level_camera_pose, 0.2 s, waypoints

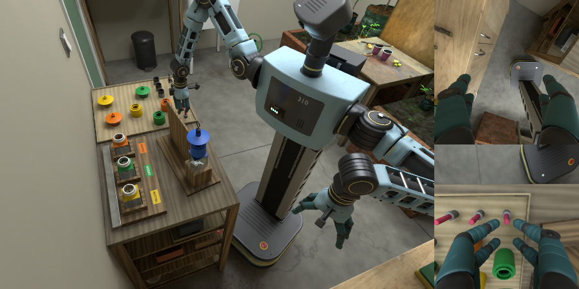R -128 821 981, 0 100 -1, 37 0 -93, 21, tips 18 -18 131, 19 18 131, -19 19 131, -19 -19 131. L 312 639 315, 0 100 0, -71 0 70, 112, tips 19 66 131, 19 -66 131, -19 -66 131, -19 66 131. Base. Camera 1708, 4 74 68, 100 -5 0
R468705495500600499537500407021t500500500i500500500m500500500r500500500 L578660329500600500429500570112t500500500i500500500m500500500r500500500 B500500500

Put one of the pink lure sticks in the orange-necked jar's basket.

R468708495500600500537500407012t500504500i500496500m500495500r500504500
